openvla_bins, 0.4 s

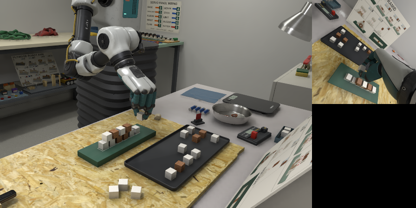R -41 27 755, -6 94 33, 80 25 -54, 7, tips 15 30 124, 15 60 126, 6 44 65, -10 41 58, -22 41 52. Base. Camera 399, 6 -94 -35

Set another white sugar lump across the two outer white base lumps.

112 132 143 128 128 128 0 128 128 128 128 128 128 128 128 128 128 129 127 128 128 128 128 128 128
